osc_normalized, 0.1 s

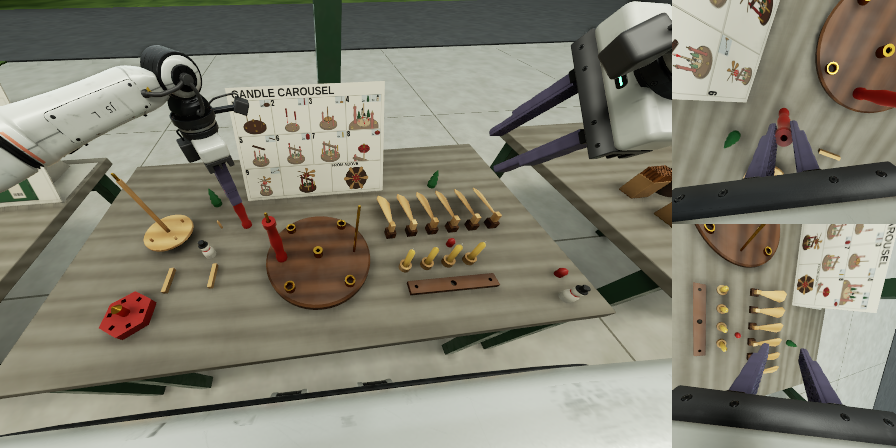R 436 -306 293, 55 6 -83, 83 -2 55, 50. L 559 203 116, 0 0 -100, -86 -51 0, 22. Base. Head -6 52. Camera 145 -7 499, 62 -6 -78, -10 -100 0

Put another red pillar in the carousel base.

[0.000, 0.000, 0.000, 0.000, 0.000, 0.000, 0.22, 0.000, 0.000, 0.069, 0.000, 0.000, 0.000, 1.00, 0.000, 0.000, 0.000, 0.000, 0.000]
